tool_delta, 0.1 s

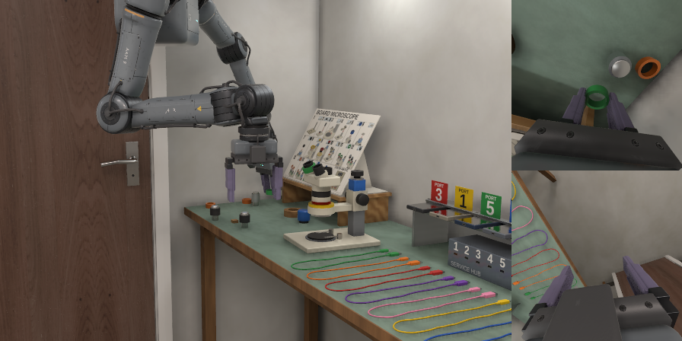R -4 281 1395, 0 100 0, -97 0 -23, 94. L 58 470 2427, 14 98 11, -62 0 79, 40. Base. Camera 528, 0 16 99, 100 0 0

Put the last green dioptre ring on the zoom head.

R501500500500500500500 L511460470500501511490 B500500500
